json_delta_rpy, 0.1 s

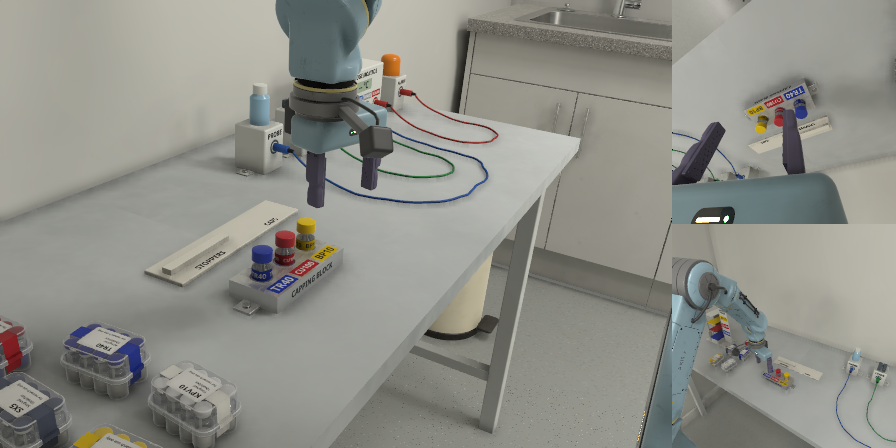R 539 107 147, -1 0 -100, 26 96 0, 72. Camera 208 689 424, 43 -80 -42, -87 -49 6

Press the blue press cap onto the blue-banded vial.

{"done": true}
